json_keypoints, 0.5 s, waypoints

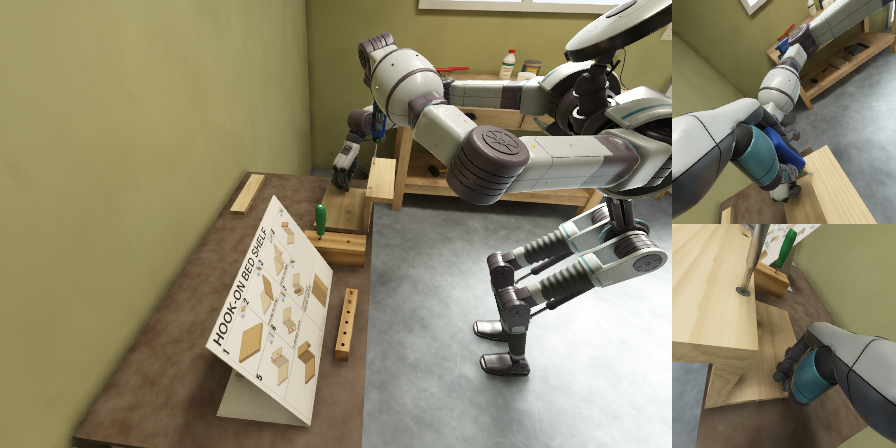R 819 -79 37, 1 1 -100, 53 85 1, 0, tips 19 58 145, 33 59 153, 4 61 153. L 712 -51 315, 2 1 -100, 3 100 1, 35, tips 23 -29 153, 31 -87 154, 7 -82 154. Base. Camera 718 1018 727, 9 -78 -62, -99 -13 1
{"right": {"points": [818.1, -79.8, 156.7, 813.7, -87.4, 36.6, 824.3, -70.4, 36.8], "thumb": [19.1, 58.3, 144.5], "index": [32.9, 59.1, 153.2], "middle": [4.1, 60.8, 153.3]}, "left": {"points": [709.9, -52.2, 435.1, 712.6, -23.5, 315.4, 711.0, -78.9, 314.9], "thumb": [23.4, -28.8, 153.2], "index": [31.4, -87.0, 154.4], "middle": [6.7, -82.3, 153.6]}, "base": [0.0, 0.0, 0.000]}

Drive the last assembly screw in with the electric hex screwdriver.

{"right": {"points": [818.7, -80.5, 147.4, 813.8, -88.4, 27.3, 824.4, -71.4, 27.4], "thumb": [16.7, 47.6, 148.4], "index": [34.6, 66.7, 155.5], "middle": [2.2, 67.0, 156.0]}, "left": {"points": [711.5, -52.8, 437.8, 712.6, -31.6, 318.0, 714.6, -71.7, 317.6], "thumb": [13.2, -73.8, 135.2], "index": [29.2, -54.6, 143.0], "middle": [7.1, -71.5, 149.7]}, "base": [-0.1, 0.2, 0.000]}
